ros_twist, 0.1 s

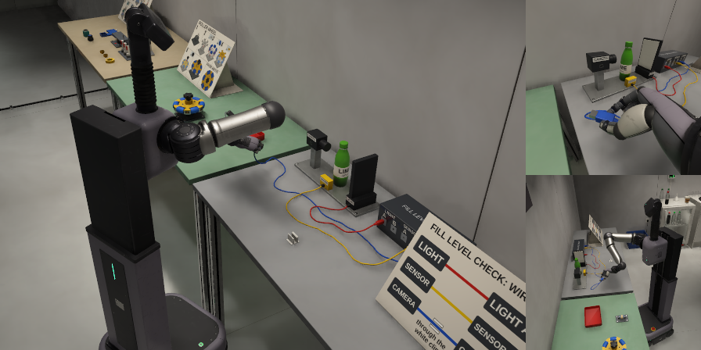R 486 -84 118, 68 18 -71, 25 -97 0, 5, tips 13 27 104, 13 51 105, 6 38 52, -9 36 47. Base. Camera -929 -1279 1176, 65 54 -54, 64 -77 1

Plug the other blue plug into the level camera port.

twist: {linear: {x: 0.051, y: -0.168, z: 0.024}, angular: {x: 0.07, y: -0.02, z: -0.97}}
gripper: {position: 0.000}
thumb: {thumb_x: 0.000, thumb_y: 0.000, thumb_z: 0.000}
index: {index_x: 0.000, index_y: 0.000, index_z: 0.000}
middle: {middle_x: 0.000, middle_y: 0.000, middle_z: 0.000}
ring: {ring_x: 0.000, ring_y: 0.000, ring_z: 0.000}
cmd_vel: {linear: {x: 0.000, y: 0.000}, angular: {z: 0.00}}
